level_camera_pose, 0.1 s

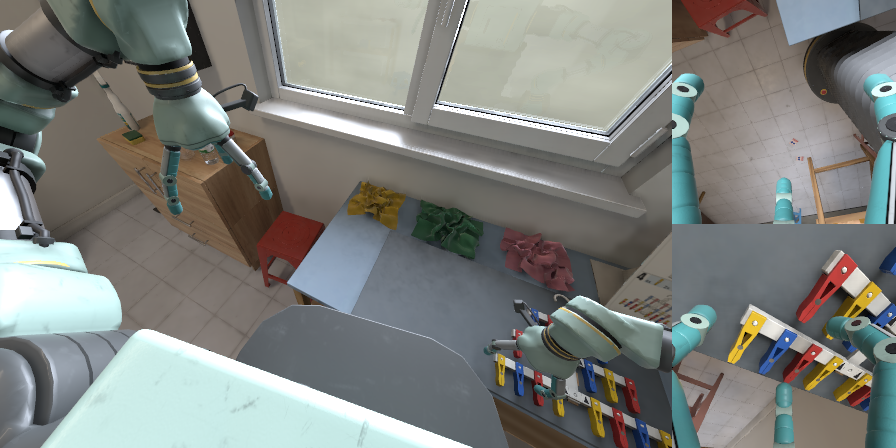R 441 616 91, 14 99 -6, 91 -15 -38, 99, tips 0 -71 145, 43 25 147, -44 25 147. L -199 256 310, 0 100 0, 96 0 -28, 142, tips 0 82 147, 71 -41 147, -71 -41 147. Base. Camera 674, 0 76 65, 100 0 0
R610654273514599494591485462099t500500500i500500500m500500500 L450564327500600500596500472142t500500500i500500500m500500500 B500500500

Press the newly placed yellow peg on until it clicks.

R613644280511599498599489492094t500516502i502501500m497501500
